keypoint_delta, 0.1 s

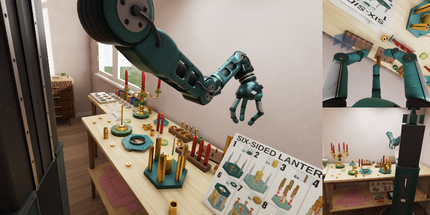R 363 244 642, 2 100 -7, -65 6 76, 42, tips 0 -29 153, 25 15 153, -26 15 152. Base. Camera 544, 3 33 95, 100 -9 0

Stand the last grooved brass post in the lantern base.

R499500500504500497498501503t500500500i500501499m500500500 B551500500
